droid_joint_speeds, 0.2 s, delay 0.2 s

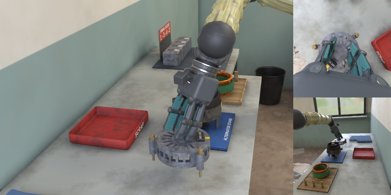R joints 113 21 74 95 90 64 53, 827 99 893, 41 17 -90, 39 -92 0, 42. Torso joints 431. Camera 893 836 1318, 1 -91 -41, -100 2 -6

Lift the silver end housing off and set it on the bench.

[0.00, 0.00, 0.00, 0.00, 0.00, 0.00, -0.01, 0.71, -0.001]
